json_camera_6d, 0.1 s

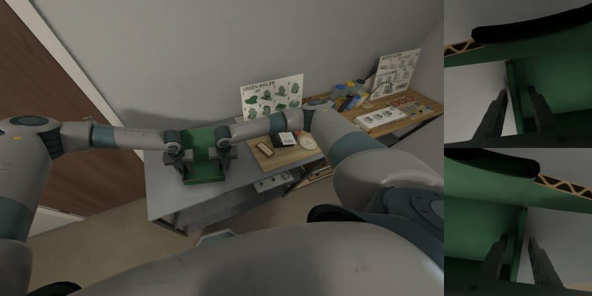R 5 106 790, 0 58 81, 99 -9 7, 40. L -192 124 777, 0 58 81, 99 -10 7, 40. Base. Head -14 54. Camera 735, 0 -58 -81
{"right": {"position": [0.005, 0.106, 0.790], "rotation": [-0.118, -0.809, 0.576, 0.993, -0.094, 0.071], "gripper": 0.040}, "left": {"position": [-0.192, 0.124, 0.777], "rotation": [-0.119, -0.809, 0.576, 0.993, -0.098, 0.068], "gripper": 0.040}, "base": [0.000, 0.000, 0.000], "head": [-0.251, 0.949]}

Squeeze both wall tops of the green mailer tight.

{"right": {"position": [0.004, 0.075, 0.748], "rotation": [-0.118, -0.808, 0.577, 0.993, -0.095, 0.071], "gripper": 0.040}, "left": {"position": [-0.196, 0.094, 0.735], "rotation": [-0.120, -0.809, 0.576, 0.993, -0.099, 0.068], "gripper": 0.040}, "base": [0.000, 0.000, -0.001], "head": [-0.252, 0.948]}
